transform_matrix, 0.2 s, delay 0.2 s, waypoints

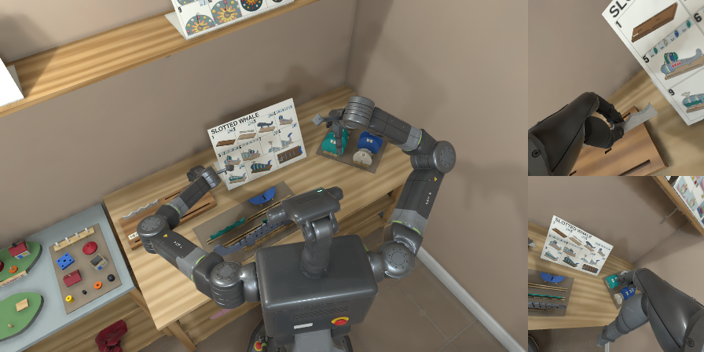R 409 -156 516, 0 0 -100, 100 0 0, 96, tips 15 -12 123, 21 106 124, 4 106 125, -13 107 122, -28 104 102. L 611 332 122, 11 14 -98, -90 -41 -16, 1, tips 15 -38 124, 24 -53 125, 7 -54 125, -10 -42 56, -22 -42 51. Base. Camera -367 140 1360, 62 -5 -79, -14 -99 -4
right matrix: 0.002 1.000 0.000 0.409 1.000 -0.002 0.000 -0.156 0.000 0.000 -1.000 0.516; gripper: 0.096; thumb: 0.015 -0.012 0.123; index: 0.021 0.106 0.124; middle: 0.004 0.106 0.125; ring: -0.013 0.107 0.122; little: -0.028 0.104 0.102
left matrix: 0.424 -0.898 0.114 0.611 -0.902 -0.409 0.137 0.332 -0.076 -0.161 -0.984 0.122; gripper: 0.001; thumb: 0.015 -0.038 0.124; index: 0.024 -0.053 0.125; middle: 0.007 -0.054 0.125; ring: -0.010 -0.042 0.056; little: -0.022 -0.042 0.051
base: 0.000 0.000 0.000

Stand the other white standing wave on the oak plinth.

right matrix: 0.002 1.000 -0.002 0.409 1.000 -0.002 0.001 -0.156 0.001 -0.002 -1.000 0.516
left matrix: 0.421 -0.900 0.115 0.647 -0.905 -0.407 0.125 0.432 -0.066 -0.156 -0.986 0.094; gripper: 0.000; thumb: 0.017 -0.053 0.118; index: 0.022 -0.045 0.123; middle: 0.006 -0.048 0.122; little: -0.021 -0.042 0.051
